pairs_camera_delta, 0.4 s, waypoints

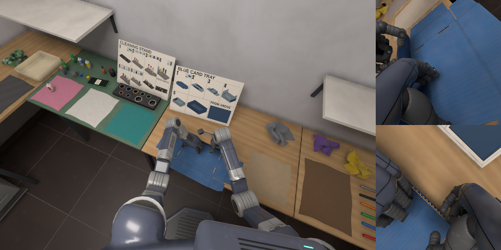R 141 136 1021, -15 77 62, 25 -58 78, 20, tips 17 22 106, 17 71 107, 6 44 75, -10 40 66, -22 39 60. L 18 146 1060, -3 50 87, -94 -32 15, 90, tips 14 6 125, 21 -99 126, 4 -99 125, -12 -100 122, -29 -102 103. Base. Camera 1004, 5 -50 -86

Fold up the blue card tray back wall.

R: position x=+9 y=-15 z=+12 rotation rx=-0.3 ry=-0.2 rz=-0.1 grip=-1 thumb thumb_x=+0 thumb_y=+0 thumb_z=+0 index index_x=+0 index_y=-1 index_z=+0 middle middle_x=+0 middle_y=+0 middle_z=+0 ring ring_x=+0 ring_y=+0 ring_z=+0 little little_x=+0 little_y=+0 little_z=+0 | L: position x=+0 y=+6 z=+10 rotation rx=-0.2 ry=-1.3 rz=+0.3 grip=-1 thumb thumb_x=-1 thumb_y=-4 thumb_z=+0 index index_x=+0 index_y=+0 index_z=+0 middle middle_x=-3 middle_y=-4 middle_z=+1 ring ring_x=+0 ring_y=+0 ring_z=+0 little little_x=+1 little_y=+1 little_z=+1
